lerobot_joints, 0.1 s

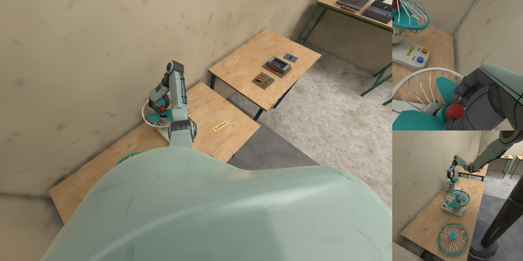R joints 16 39 61 37 -106 -93, 673 -54 234, 0 0 -100, 7 100 0, 34, tips 19 29 149, 31 82 150, 8 83 149, -13 48 79. Torso joints 754. Base. Camera 88 -26 975, 42 -19 -89, -40 -92 0
{"j1.pos": 16.3, "j2.pos": 39.5, "j3.pos": 61.0, "j4.pos": 37.4, "j5.pos": -105.8, "j6.pos": -93.2, "grip.pos": 30, "thumb_x.pos": 19.2, "thumb_y.pos": 29.1, "thumb_z.pos": 148.9, "index_x.pos": 31.2, "index_y.pos": 82.4, "index_z.pos": 149.9, "middle_x.pos": 7.9, "middle_y.pos": 82.7, "middle_z.pos": 149.5, "ring_x.pos": -13.5, "ring_y.pos": 48.5, "ring_z.pos": 79.4, "t1.pos": 754.1, "forward.pos": 0.0, "left.pos": 0.0, "turn_left.pos": 0.0}

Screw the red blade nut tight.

{"j1.pos": 15.4, "j2.pos": 43.2, "j3.pos": 54.3, "j4.pos": 36.0, "j5.pos": -108.7, "j6.pos": -102.6, "grip.pos": 30, "thumb_x.pos": 19.0, "thumb_y.pos": 29.2, "thumb_z.pos": 148.9, "index_x.pos": 31.2, "index_y.pos": 81.7, "index_z.pos": 149.9, "middle_x.pos": 7.9, "middle_y.pos": 82.5, "middle_z.pos": 149.4, "ring_x.pos": -13.5, "ring_y.pos": 48.5, "ring_z.pos": 79.5, "t1.pos": 754.1, "forward.pos": 0.0, "left.pos": 0.0, "turn_left.pos": 0.0}
